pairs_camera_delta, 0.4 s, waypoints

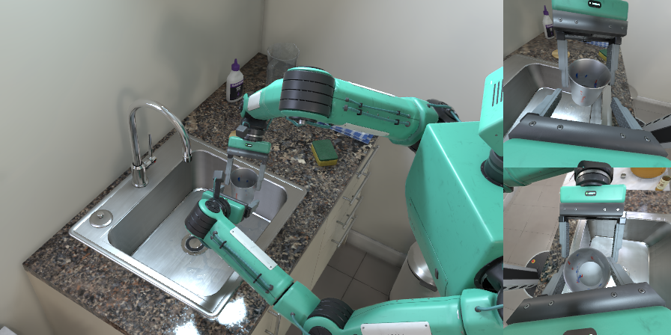R -23 43 1411, -17 98 11, -98 -18 10, 75. L -37 79 1403, 36 -20 91, 89 35 -28, 96. Camera 1207, 5 -70 -71

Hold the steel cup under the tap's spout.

R: position x=+0 y=+0 z=+0 grip=-9 | L: position x=+17 y=-9 z=+44 rotation rx=-0.1 ry=+0.0 rz=+0.0
